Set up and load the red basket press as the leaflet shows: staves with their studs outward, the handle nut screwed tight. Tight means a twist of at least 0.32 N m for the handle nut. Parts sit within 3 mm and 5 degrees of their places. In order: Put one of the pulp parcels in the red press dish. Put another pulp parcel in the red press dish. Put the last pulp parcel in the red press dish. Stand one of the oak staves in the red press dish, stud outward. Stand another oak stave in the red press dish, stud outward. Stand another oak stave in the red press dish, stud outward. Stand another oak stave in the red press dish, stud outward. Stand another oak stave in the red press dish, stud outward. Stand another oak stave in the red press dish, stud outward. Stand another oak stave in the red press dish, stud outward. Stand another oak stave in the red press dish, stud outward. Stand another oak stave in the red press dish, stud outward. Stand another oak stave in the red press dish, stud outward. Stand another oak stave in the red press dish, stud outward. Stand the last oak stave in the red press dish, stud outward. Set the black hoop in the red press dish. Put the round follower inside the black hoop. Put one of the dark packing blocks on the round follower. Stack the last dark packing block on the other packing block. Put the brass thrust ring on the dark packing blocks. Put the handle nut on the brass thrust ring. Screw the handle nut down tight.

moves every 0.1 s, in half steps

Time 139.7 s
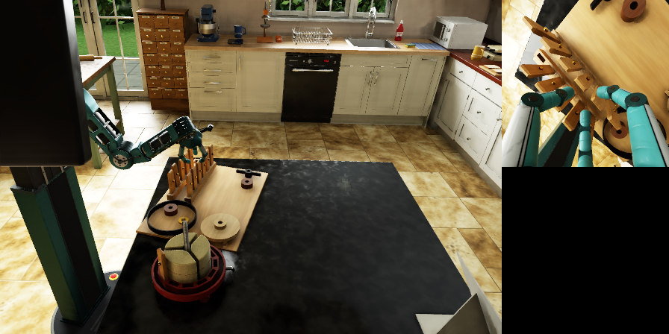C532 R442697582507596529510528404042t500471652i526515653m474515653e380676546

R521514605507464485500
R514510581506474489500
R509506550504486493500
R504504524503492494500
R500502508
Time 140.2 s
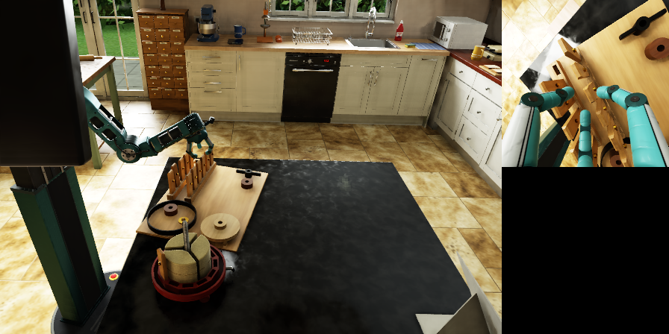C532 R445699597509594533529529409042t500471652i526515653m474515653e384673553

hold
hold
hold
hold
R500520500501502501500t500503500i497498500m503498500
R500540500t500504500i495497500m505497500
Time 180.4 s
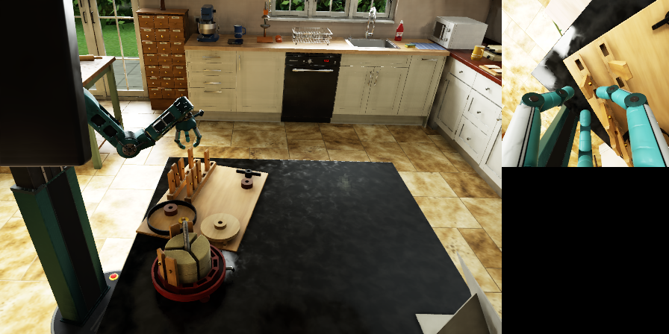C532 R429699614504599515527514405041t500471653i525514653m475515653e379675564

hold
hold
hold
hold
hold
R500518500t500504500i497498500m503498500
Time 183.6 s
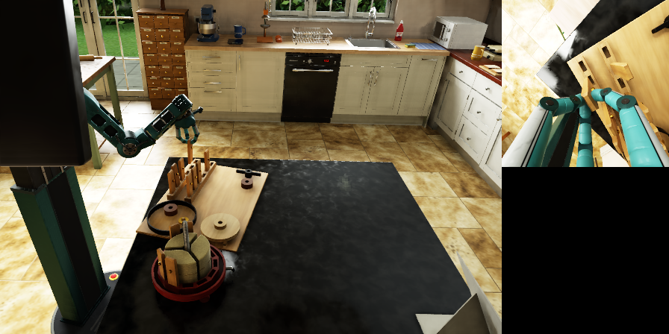C532 R429696615504598517527516405005t500494649i516510653m494504649e379675565

R549508430478480477500
R574506415477476467500
R589498417478476463500
R596490418480478459500
R599482421481478457500
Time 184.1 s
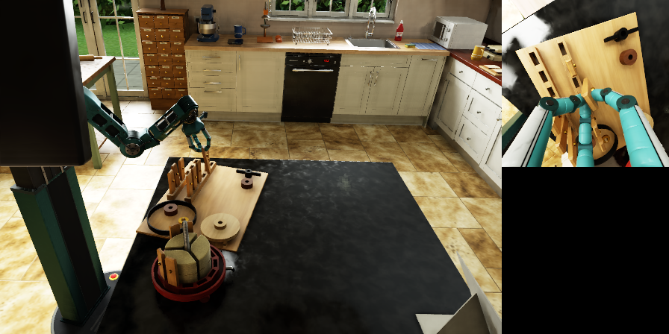C532 R449696595531595502545487412005t500494649i516510653m494504649e384672561

R596478421480476456500
R591474418475474454500
R584468411471470456500
R579464407465464458500
R571462401460458458500
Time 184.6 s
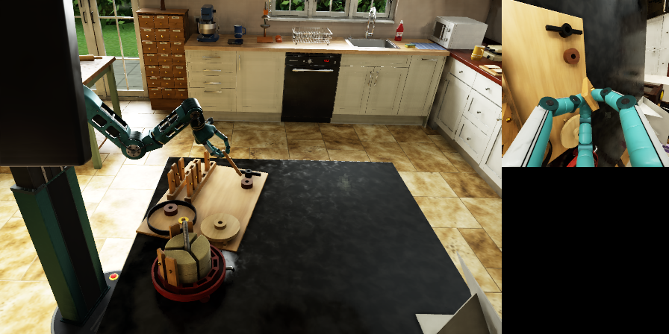C532 R473688572565576496554450433005t500494649i516510653m494504649e389670554

R560460395453450460500
R540460392443442464500m522487482
R525464390436436468500
R499476395430430479500
R481488399427428490500
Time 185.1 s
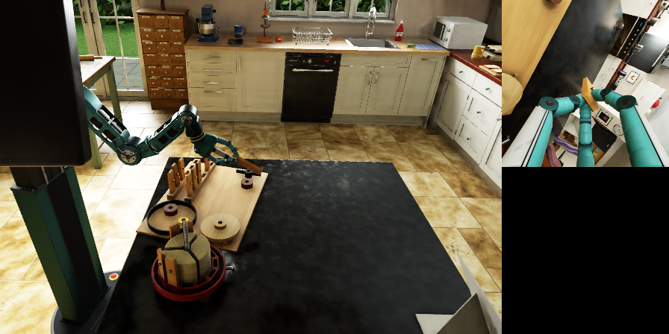C532 R483678544585552506553415500005t500494649i516510653m494504649e389671543

R461504402428430503500
R447516401430432514500
R435526401437436527500
R430532401444442534500
R425534405453450540500
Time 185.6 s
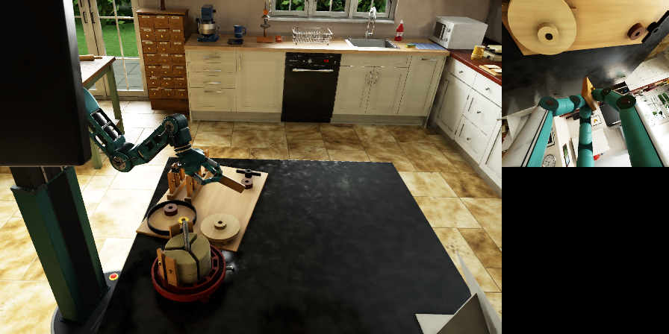C532 R468683518567572518540444573005t500494649i516510653m494504649e386672534

R421532407460456545500
R418526409468460548500
R415520409472462549500
R417512411476464550500
R417506408479464551500
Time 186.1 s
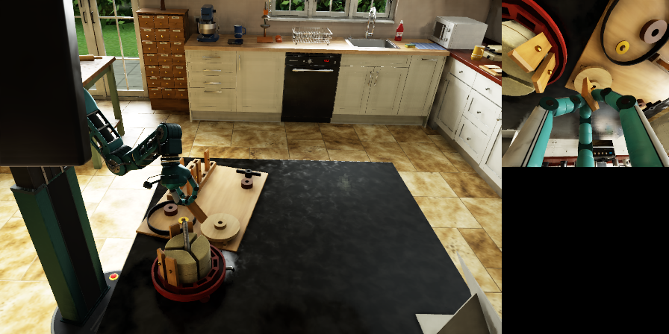C532 R445690493524596512523483596005t500494649i516510653m494504649e386670525

R428498400477464545500
R442490394474464539500
R464490399473468532500
R486494411476472524500
R507506441483482514500
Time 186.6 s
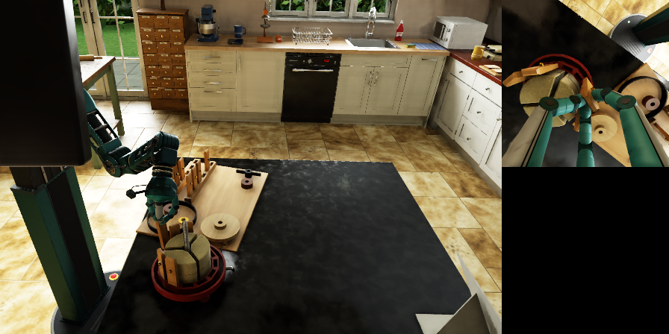C532 R431689466490599493495507600005t500494649i516510653m494504649e387666517

R522514471
R523514492
R517510497
hold
hold
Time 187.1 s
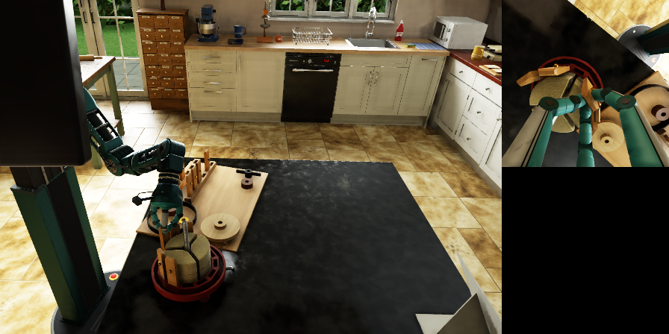C532 R435692462488599489492510599005t500494649i516510653m494504649e389664516

hold
hold
hold
R500502500501500501500
R499506501504502501500
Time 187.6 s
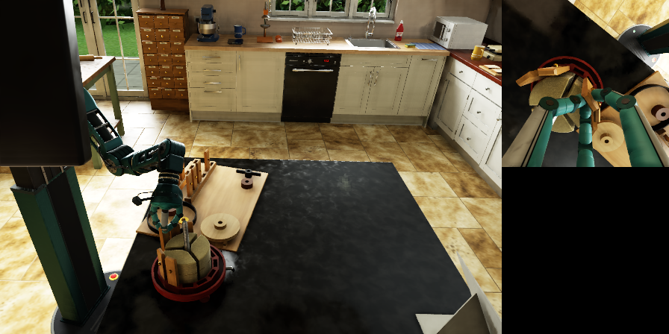C532 R435692462488599489492510599005t500494649i516510653m494504649e389664516

R497510503504504501500
R499512501
R500512500
R500512500
R500512500
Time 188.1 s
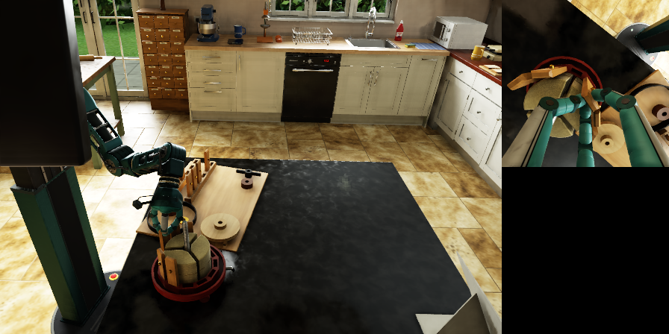C532 R434695462487599491493508599005t500494649i516510653m494504649e388664516

R500510500
R500510500
R500512500
R500512500
R499512501
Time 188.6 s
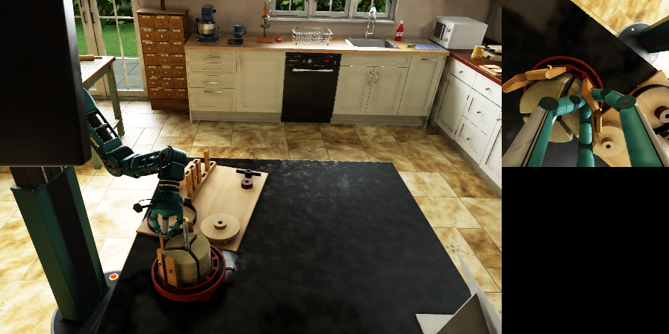C532 R434698462487599491493508599005t500494649i516510653m494503649e388665517

R499512501
R500508500
hold
hold
R501500499
hold
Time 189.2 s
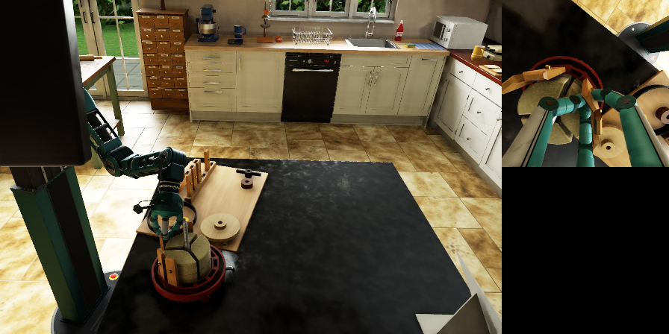C532 R434699462487599491493508599005t500494649i516510653m494503649e387665517

hold
hold
hold
R500502500t500515490i469482478m520489484
R500504500t500502497i482490489m507496494
Rt500485502i500500497m489506502
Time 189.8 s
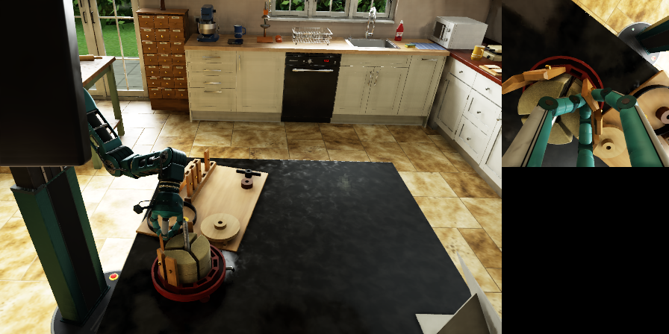C532 R434699462487599491493508599005t500493649i517510653m494504649e387665517

Rt500478503i508505499m481511503
Rt500477504i509505500m479512505
Rt500487502i509505501m485509503
Rt500497500i503502500m495503501
Rm501500500
